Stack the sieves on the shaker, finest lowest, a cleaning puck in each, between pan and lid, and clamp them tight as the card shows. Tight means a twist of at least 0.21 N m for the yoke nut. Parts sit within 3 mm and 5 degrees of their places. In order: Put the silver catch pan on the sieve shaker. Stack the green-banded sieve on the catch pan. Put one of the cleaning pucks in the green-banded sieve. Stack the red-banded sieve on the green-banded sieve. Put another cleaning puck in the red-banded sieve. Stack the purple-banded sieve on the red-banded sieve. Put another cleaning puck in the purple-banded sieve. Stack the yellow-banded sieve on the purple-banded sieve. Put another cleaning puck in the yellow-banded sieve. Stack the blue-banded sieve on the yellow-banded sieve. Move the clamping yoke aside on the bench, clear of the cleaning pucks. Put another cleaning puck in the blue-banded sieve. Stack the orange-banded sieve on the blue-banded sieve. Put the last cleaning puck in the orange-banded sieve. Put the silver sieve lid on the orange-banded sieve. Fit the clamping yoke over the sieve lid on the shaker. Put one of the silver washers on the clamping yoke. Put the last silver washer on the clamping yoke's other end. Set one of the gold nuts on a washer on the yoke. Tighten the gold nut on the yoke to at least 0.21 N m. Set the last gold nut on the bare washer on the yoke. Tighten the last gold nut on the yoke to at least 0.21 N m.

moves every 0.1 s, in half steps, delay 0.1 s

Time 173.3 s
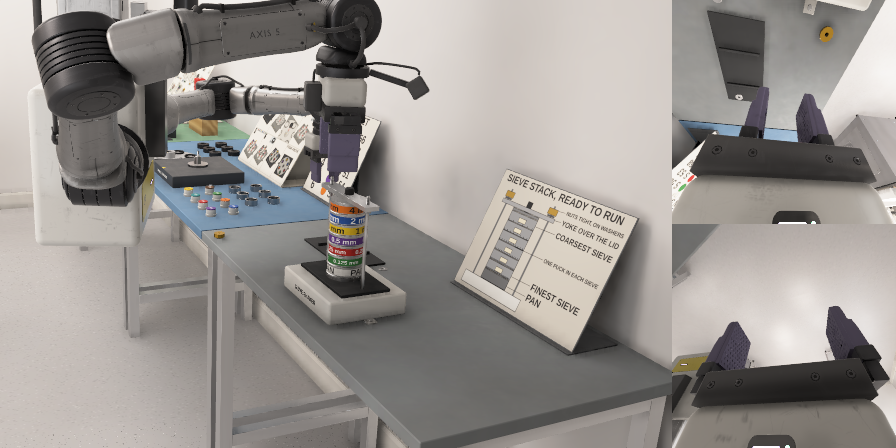C517 R503559521501600500511500401094e428528493 L500622738500600500409500458036e427582775

L511568591
L514570591500498500500
L515572589e497510500
L517572588501498499500
L518570586501498499500
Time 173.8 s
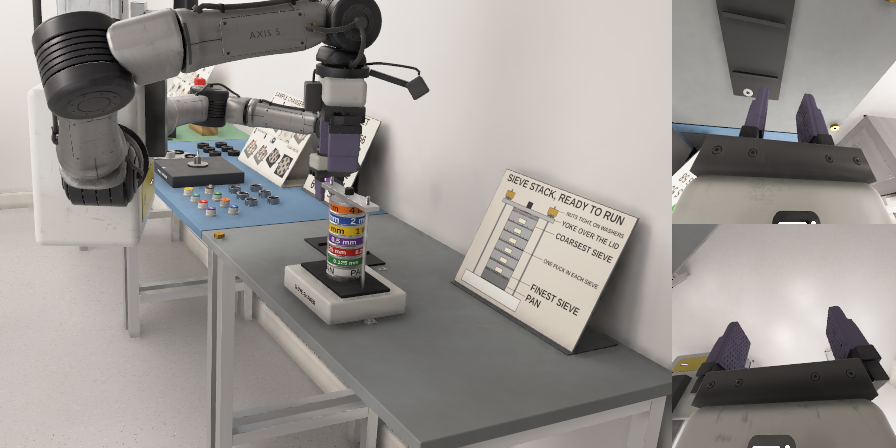C517 R503558521501600500511500401094e428528493 L503641762499600499409499457036e423586776

L518572586
L518572584
L517568579501498499500
L515558567
L513542547
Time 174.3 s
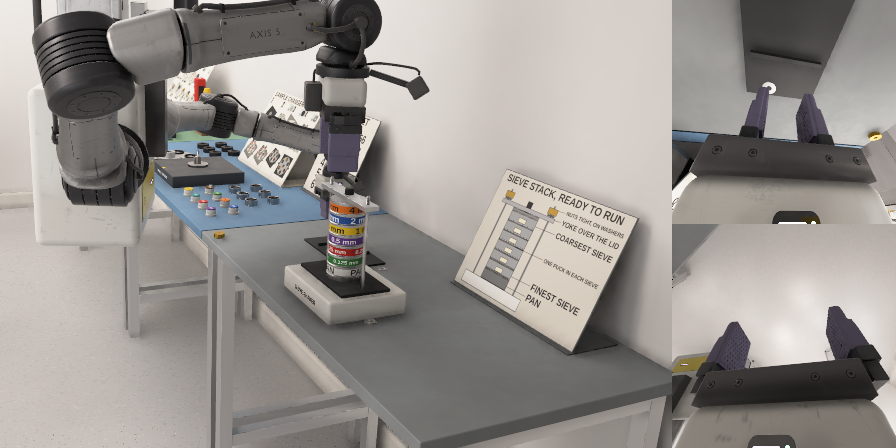C517 R503559521500600500511500401094e428528493 L507659785500600499410499456036e429592774

L510524527
hold
hold
L501500499
hold
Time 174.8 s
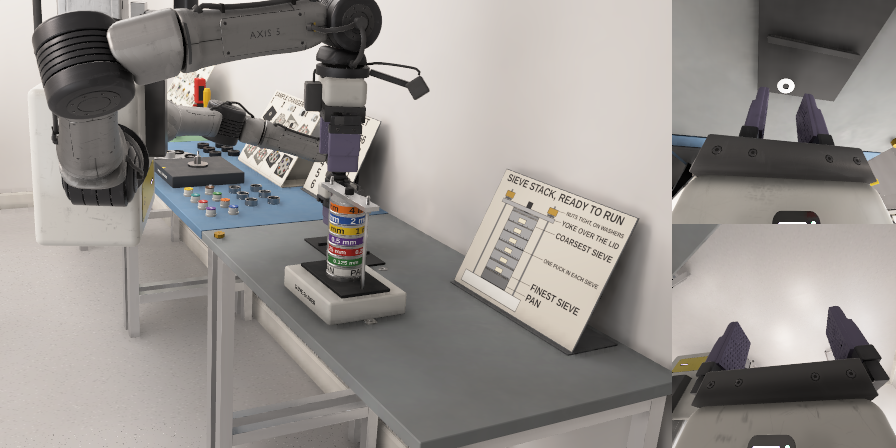C517 R503559521500600500511500401094e428528493 L509665792500600500410500456036e433595772

L500506500
L499514499
L499526499
L499538499500498500500
L499540499
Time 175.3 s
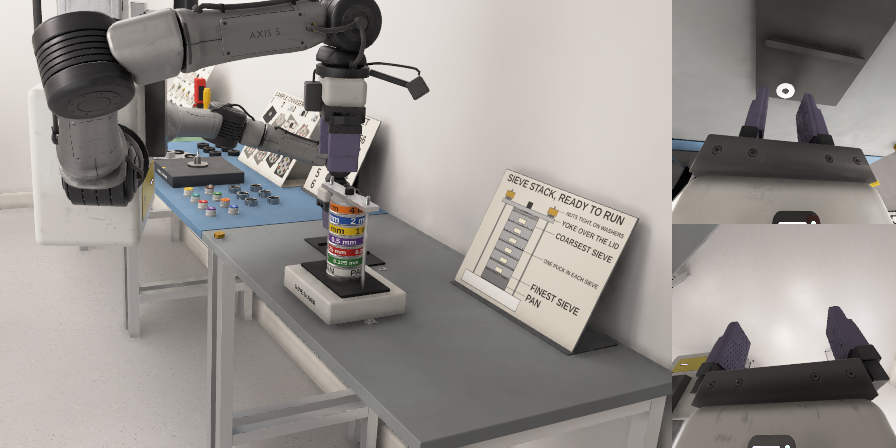C517 R503559521500600500511500401094e428528493 L509669792500600500410500456036e434597771

L499532499
L499520501
hold
hold
L500500500500500500480
hold
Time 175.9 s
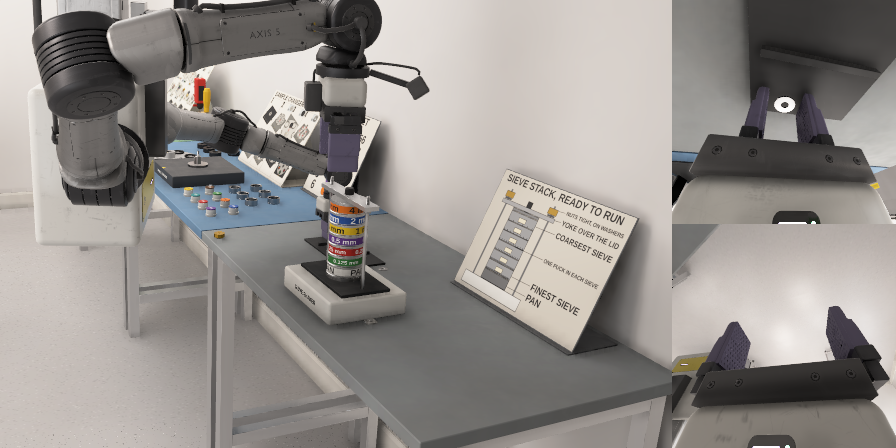C517 R503559521501600500511500401094e428528493 L508675792500600500411500455036e435600770

hold
hold
hold
hold
hold
hold
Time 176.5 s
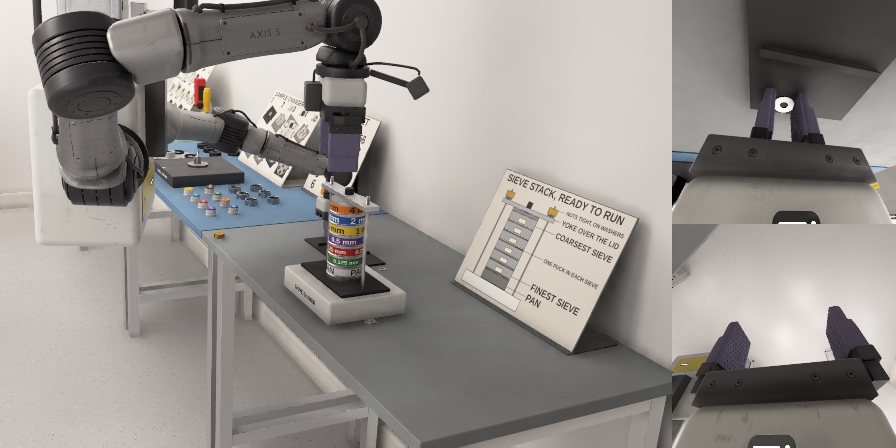C517 R503559521501600500511500401094e428528493 L508675792500600500411500455022e435600770

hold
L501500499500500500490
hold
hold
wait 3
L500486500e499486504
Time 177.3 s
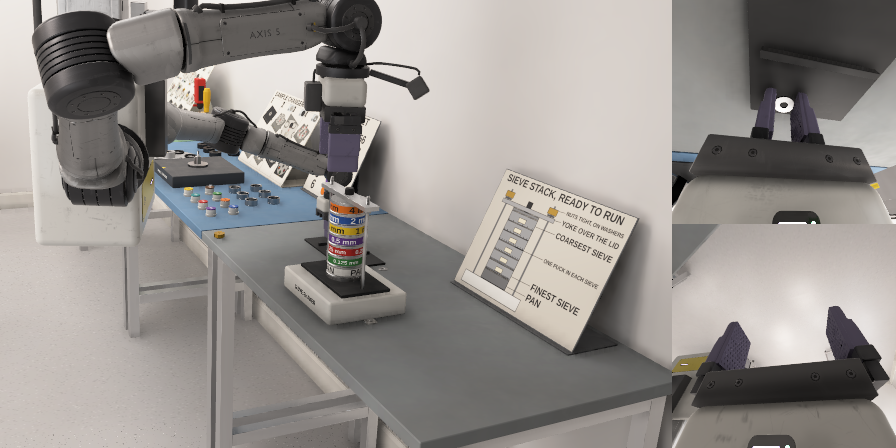C517 R503559521501600500511500401094e428528493 L508675792500600500411500455021e435600770

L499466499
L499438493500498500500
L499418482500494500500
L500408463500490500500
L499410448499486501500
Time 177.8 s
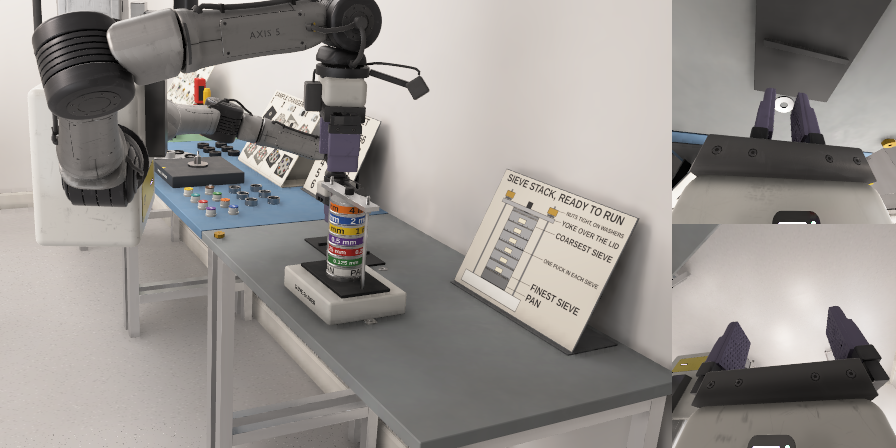C517 R503559521501600500511500401094e428528493 L508661789500600500412501453022e431594773

L499414434499482501500
L499418428499480501500
L499422422499480501500
L499424419500480500500e497474503
L499428417500478500500e506474500
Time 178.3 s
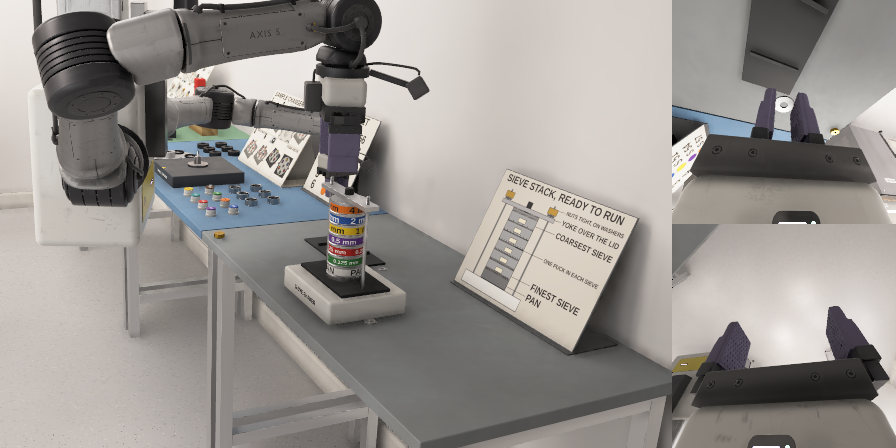C517 R503559521501600500511500401094e428528493 L508639771500600500421500439021e426587775

L499430414499478501500
L499434411499478501500
L498436409499476501500
L498438409497476500500
L498440407497476500500
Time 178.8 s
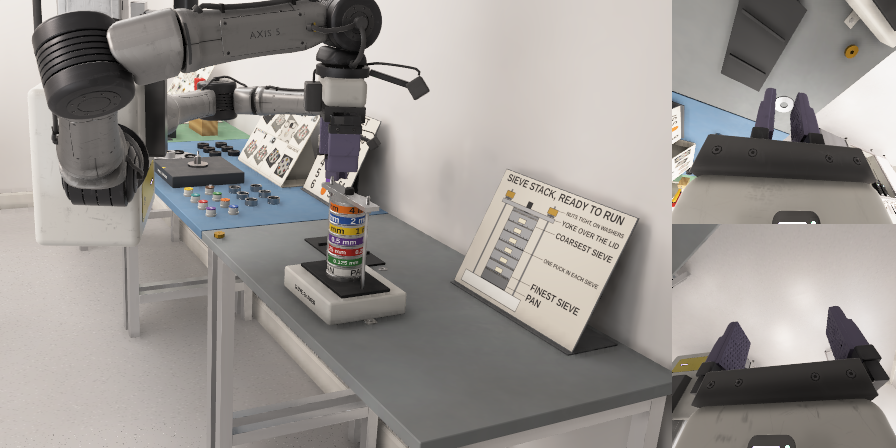C517 R503559521500600500511500401094e428528493 L507621748500600501435501424021e429581775

Re500500500 L498444404499476501500e538478485
L498448401499476501500
L496456400500476500500
L495464398500476500500
L493474400499476501500
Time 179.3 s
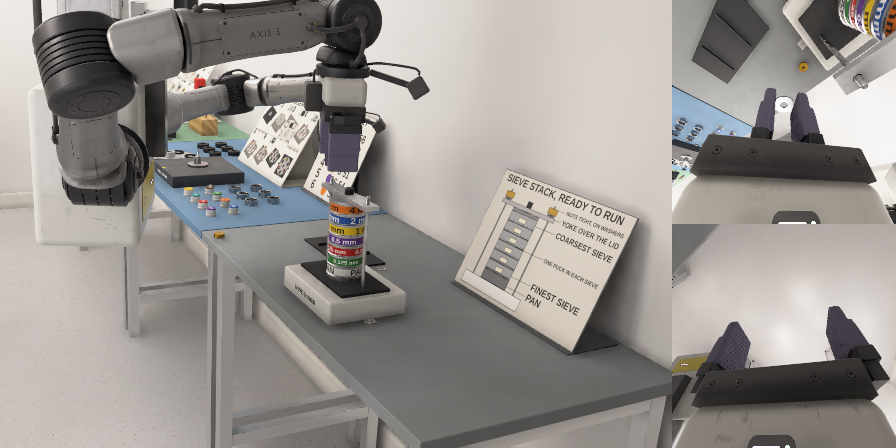C517 R503559521500600500511500401094e428528493 L506607723501600500454501411021e439577770

L495484407499478501500
L496492428500482500500
L497498452500488500500e526492483
L497500477e511492492
L499500493
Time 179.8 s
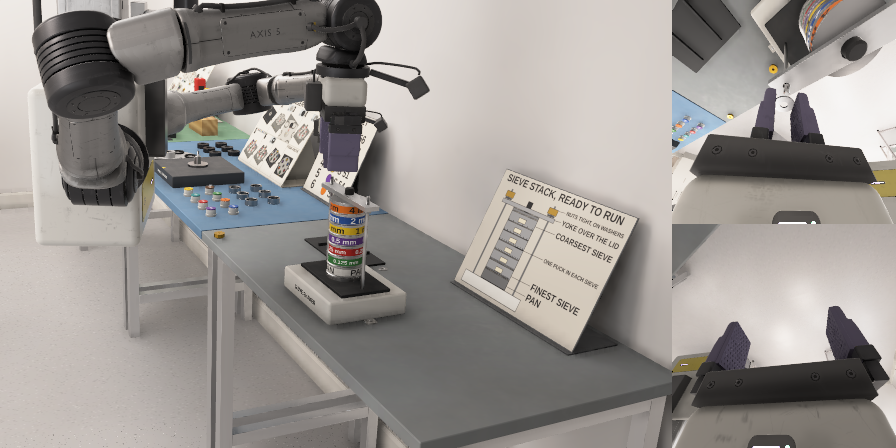C517 R503558521500600500511500401094e428528493 L505604704500600500468500405021e451574763

hold
hold
L500512500
L499524501
L499526501
L499522501
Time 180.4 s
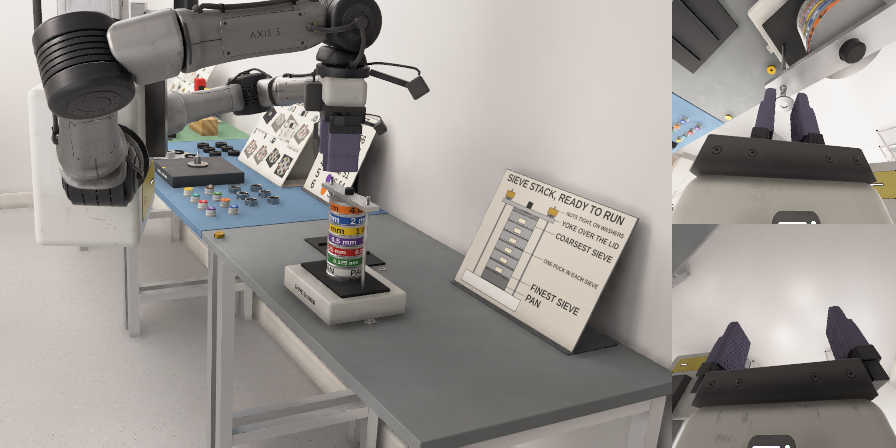C517 R503558521501600500511500401094e428528493 L504607703500600500468500405021e451575763

L500522500
L500522500
L500520500
L500518500
L500512500
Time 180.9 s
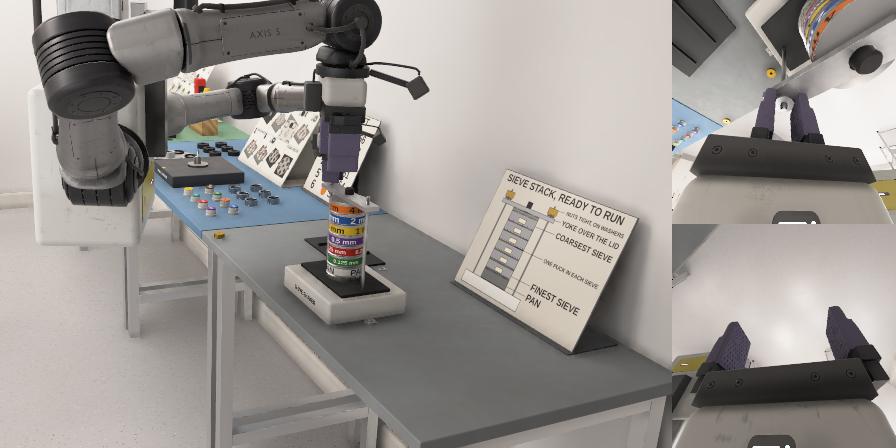C517 R503558521501600500511500401094e428528493 L504612703500600500468500405021e450578764

hold
hold
L500500500499500499514
L500500500500500500510
L500500500500500500500
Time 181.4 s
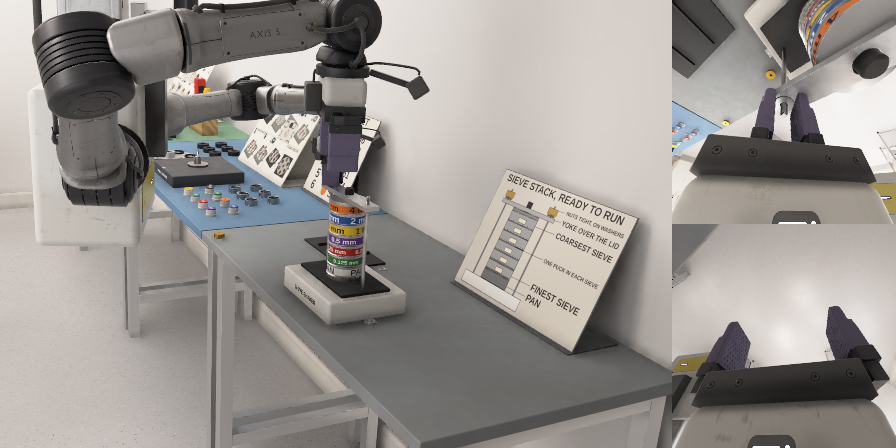C517 R503558521501600500511500401094e428528493 L504614704500600500468500405021e450578764

hold
hold
hold
L500498500
L500484500
L500468500
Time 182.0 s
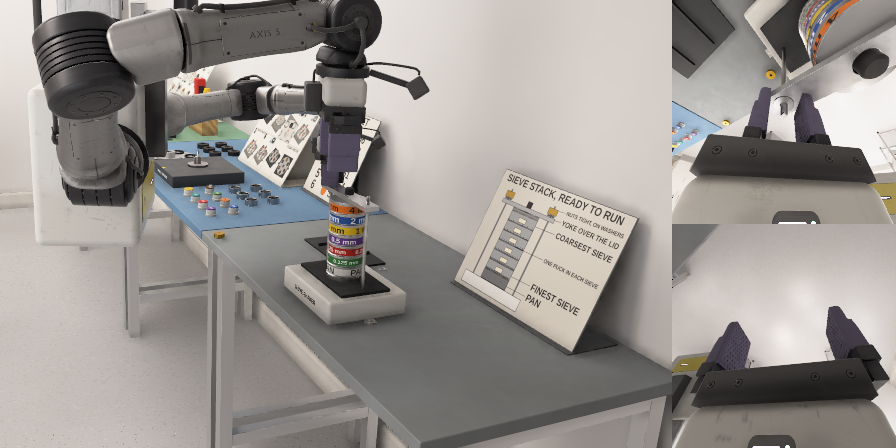C517 R503559521501600500511500401094e428528493 L504614704500600500468500405031e450578764

L504456504500502500500
L511456514500506500505
L528470534500514500500
L545494554500522500500
L558526564500530500500e500504500
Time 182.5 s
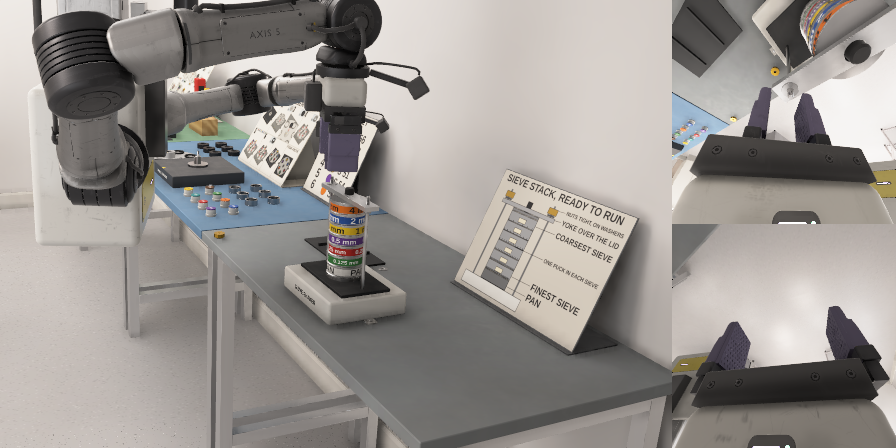C517 R503558521501600500511500401094e428528493 L507605707500600500463500407031e450575764

L561554564500532500500e504518499
L556576557500532500500e508532497
L551590545501532499500e509532494
L545598540501530499500
L544598536501528499500
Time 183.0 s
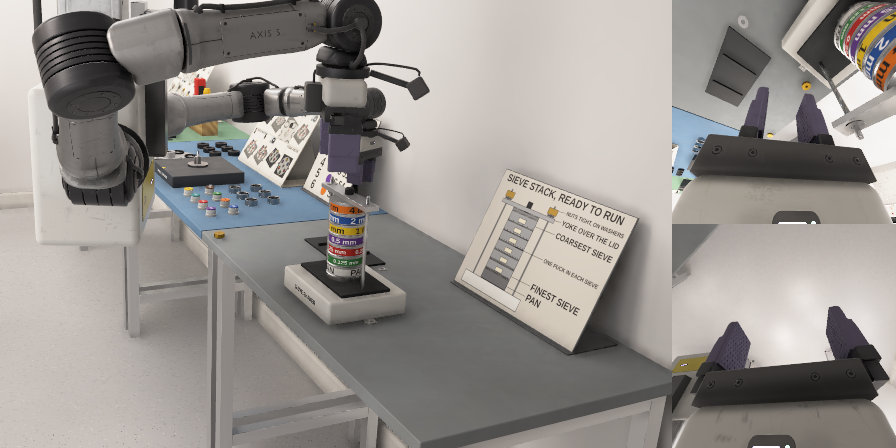C517 R503559521500600500511500401094e428528493 L522619722500600499439499421036e451580763

L542602531501528499500
L539604528501528499500
L538606530500528500500
L539604528500528500500
L537598526500526497500
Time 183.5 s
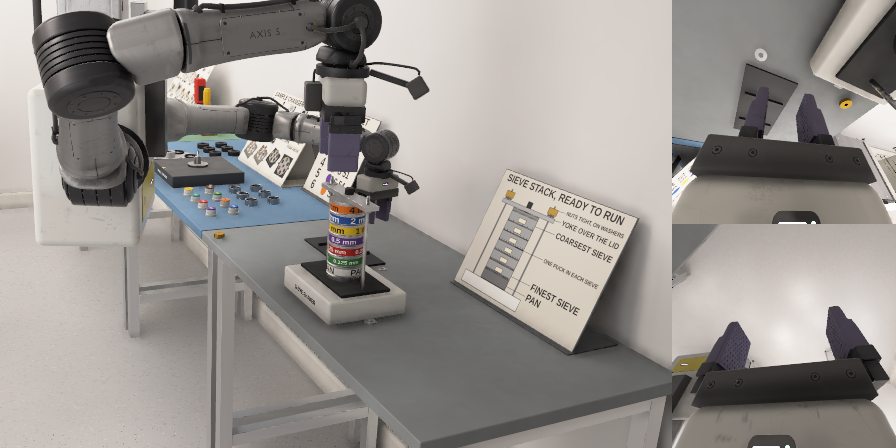C517 R503558521500600500511500401094e428528493 L533645730499600500421499439036e456591758

L534592523500524497500e526536469
L525572517501518499500
L517548511501512499500
L508524506501506499500
hold
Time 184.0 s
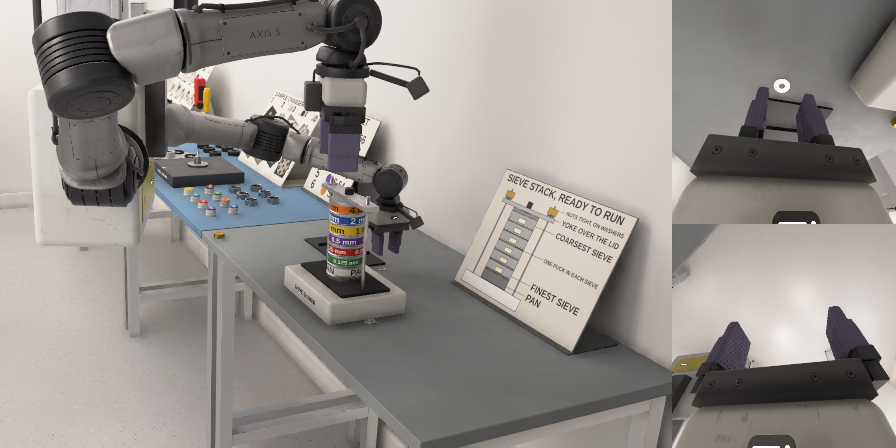C517 R503558521500600500511500401094e428528493 L540665736500600500411500454036e462600751

hold
hold
L499510499
L499522499
L499534499
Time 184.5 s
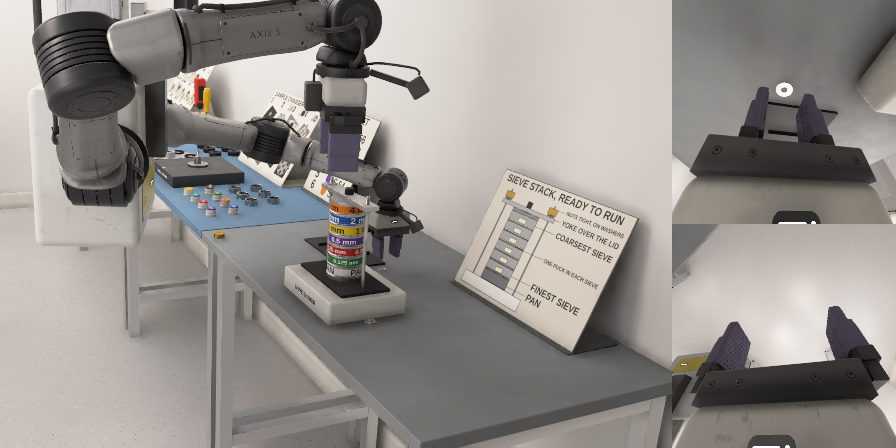C517 R503558521501600500511500401094e428528493 L540668736500600500411500455036e462601751

L499540499
L497536500
L499526501
L501514501
hold
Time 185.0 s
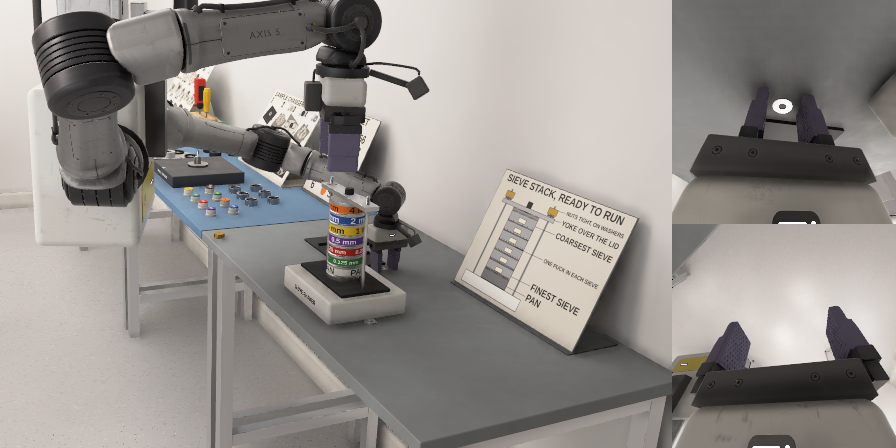C517 R503559521500600500511500401094e428528493 L540676736500600500411500455036e463605748

hold
L499500499500502500480
hold
L500500500500500500500
hold
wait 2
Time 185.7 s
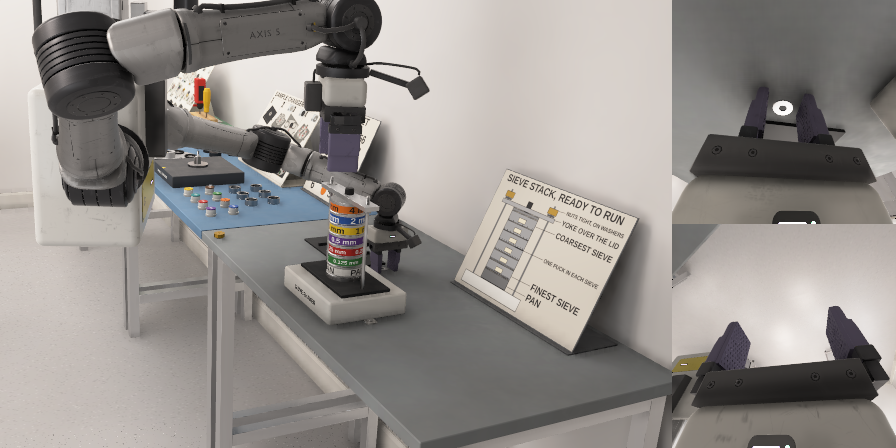C517 R503558521501600500511500401094e428528493 L540676736500600500410500455036e463606748

hold
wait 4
L500500500500500500490
hold
hold
hold
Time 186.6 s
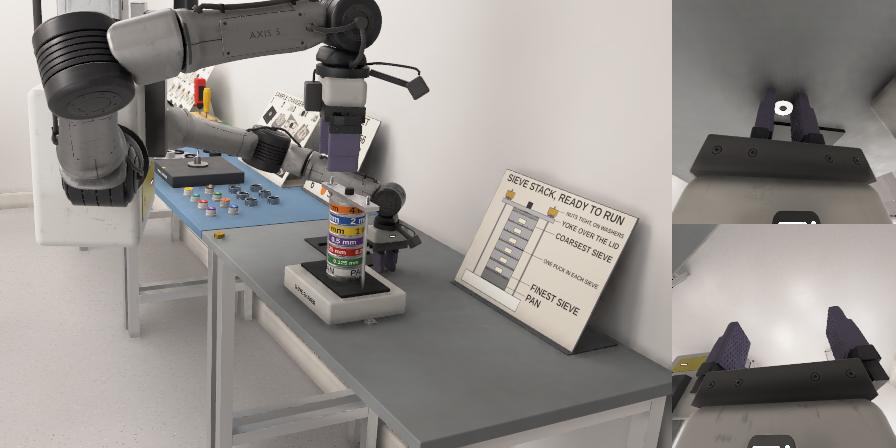C517 R503558521501600500511500401094e428528493 L540677736500600500410500456022e463606748

hold
hold
L500484500
L500464500
L500436494500498500500
L500416486500496500500e496458518
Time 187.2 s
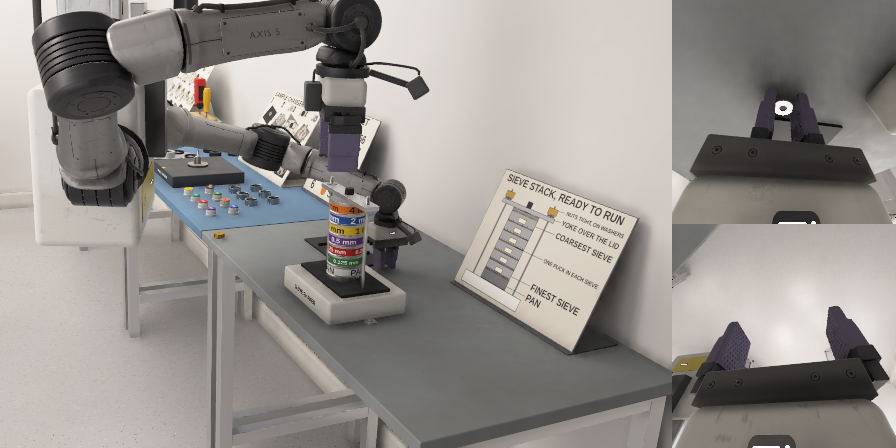C517 R503558521500600500511500401094e428528493 L540673736500600500410500455021e463604749

L497402472500492500500e496450518
L496400459499488501500e499452513
L495404446499484501500e503458506
L492408438499484501500e510462499
L492410432500482500500e511466494
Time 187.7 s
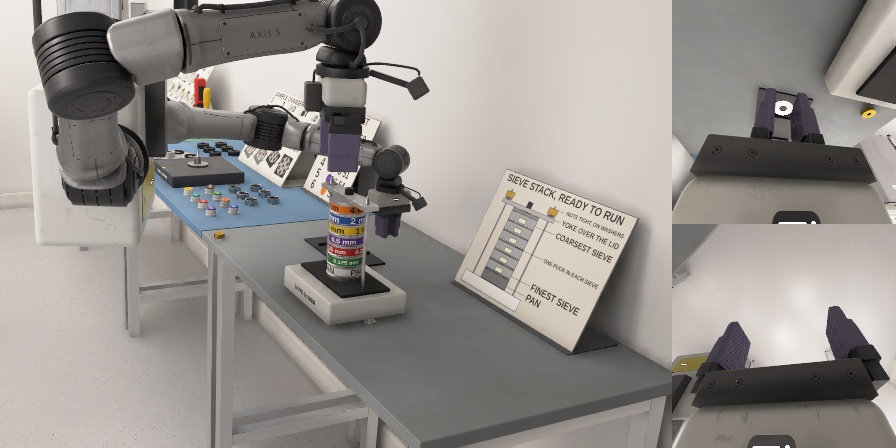C517 R503559521500600500511500401094e428528493 L539649727500600500415500448021e462593753

L492412429500480500500e517462489
L489416426499480501500
L488420425499480501500
L486424421500478500500
L485428416500478500500
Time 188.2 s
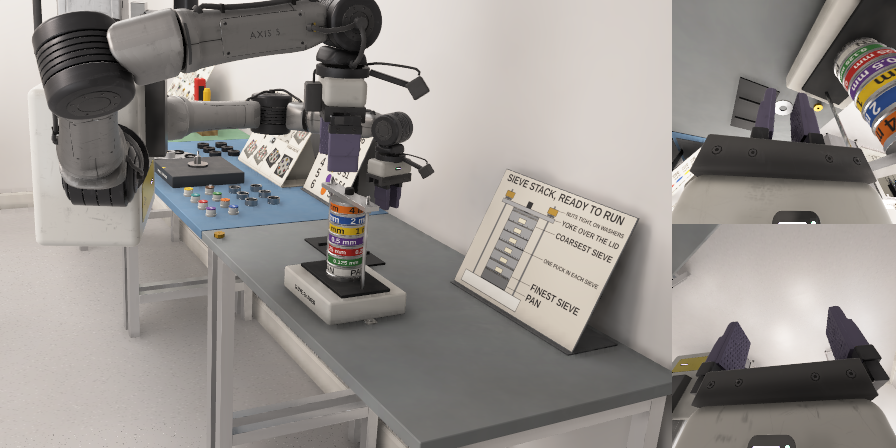C517 R503559521500600500511500401094e428528493 L536626709500600500425500434021e466583751

L482432414499478501500
L479438411499478501500
L475446407500476500500e530466459
Re500500500 L474456402500476500500
L471468405499476501500
